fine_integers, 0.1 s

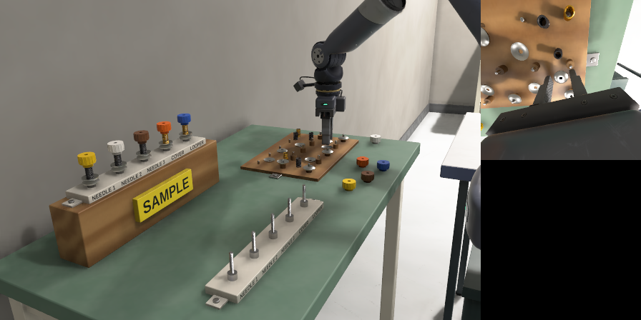R 552 -211 20, 0 0 -100, 21 -98 0, 35. Base. Camera 123 930 410, 50 -80 -35, -86 -51 -5
55248,-21094,2007,31220,3315,57,3538,0,0,0

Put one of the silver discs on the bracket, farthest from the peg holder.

55209,-21068,1754,31206,3309,61,1738,-4,1,1
